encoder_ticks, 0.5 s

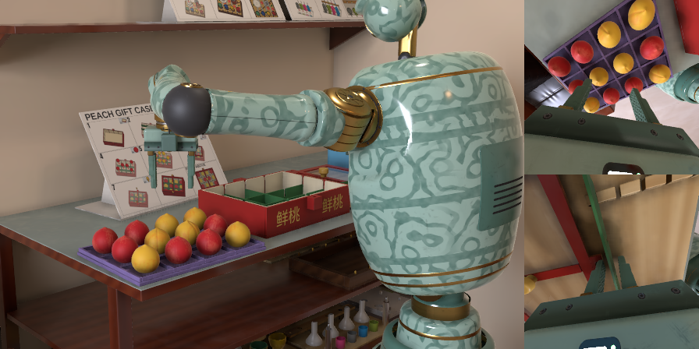R joints 107 66 -108 113 -121 91 -70, 466 -331 39, -1 0 -100, -100 0 1, 24. L joints 132 77 -113 115 134 -111 28, 445 388 159, 1 0 -100, -70 -71 0, 68. Torso joints 222. Base. Camera -762 1310 523, 69 -69 -22, -70 -71 0
3265,2798,820,3331,668,3085,1256,24,3553,2920,757,3355,3567,787,2372,68,222,0,0,2048

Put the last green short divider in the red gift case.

3261,2797,820,3328,667,3080,1257,0,3553,2920,757,3355,3567,787,2372,68,222,0,0,2048
